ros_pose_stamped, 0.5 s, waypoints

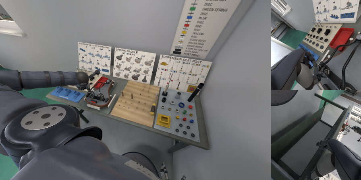R 229 -164 702, 95 -2 -30, -5 98 -22, 96, tips 15 -12 123, 21 106 124, 4 106 125, -13 107 122, -28 104 102. L 319 592 921, 0 0 -100, -20 -98 0, 0, tips 17 -34 106, 19 -56 108, 6 -43 71, -9 -41 63, -22 -39 57. Head 32 49. Camera 116 41 1448, 56 35 -75, 52 -85 0
right_pose: {position: {x: 0.2292, y: -0.1638, z: 0.7024}, orientation: {x: -0.083, y: 0.801, z: -0.074, w: 0.588}}
right_gripper: {position: 0.0960}
right_thumb: {thumb_x: 0.0150, thumb_y: -0.0121, thumb_z: 0.1231}
right_index: {index_x: 0.0211, index_y: 0.1057, index_z: 0.1242}
right_middle: {middle_x: 0.0040, middle_y: 0.1063, middle_z: 0.1253}
right_ring: {ring_x: -0.0125, ring_y: 0.1067, ring_z: 0.1216}
right_little: {little_x: -0.0281, little_y: 0.1044, little_z: 0.1022}
left_pose: {position: {x: 0.3193, y: 0.5916, z: 0.9206}, orientation: {x: 0.995, y: -0.098, z: 0.000, w: 0.001}}
left_gripper: {position: 0.0003}
left_thumb: {thumb_x: 0.0174, thumb_y: -0.0344, thumb_z: 0.1061}
left_index: {index_x: 0.0188, index_y: -0.0561, index_z: 0.1078}
left_middle: {middle_x: 0.0064, middle_y: -0.0433, middle_z: 0.0705}
left_ring: {ring_x: -0.0095, ring_y: -0.0405, ring_z: 0.0626}
left_little: {little_x: -0.0216, little_y: -0.0394, little_z: 0.0565}
head: {pan: 0.551, tilt: 0.849}

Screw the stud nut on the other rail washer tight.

right_pose: {position: {x: 0.2290, y: -0.1629, z: 0.7027}, orientation: {x: -0.083, y: 0.801, z: -0.074, w: 0.588}}
right_thumb: {thumb_x: 0.0149, thumb_y: -0.0120, thumb_z: 0.1231}
right_ring: {ring_x: -0.0126, ring_y: 0.1067, ring_z: 0.1216}
left_pose: {position: {x: 0.3212, y: 0.5928, z: 0.9206}, orientation: {x: 0.867, y: -0.498, z: -0.001, w: -0.003}}
left_gripper: {position: 0.0000}
left_thumb: {thumb_x: 0.0184, thumb_y: -0.0425, thumb_z: 0.1033}
left_index: {index_x: 0.0205, index_y: -0.0481, index_z: 0.1040}
left_middle: {middle_x: 0.0064, middle_y: -0.0434, middle_z: 0.0665}
left_ring: {ring_x: -0.0105, ring_y: -0.0406, ring_z: 0.0586}
left_little: {little_x: -0.0204, little_y: -0.0406, little_z: 0.0540}
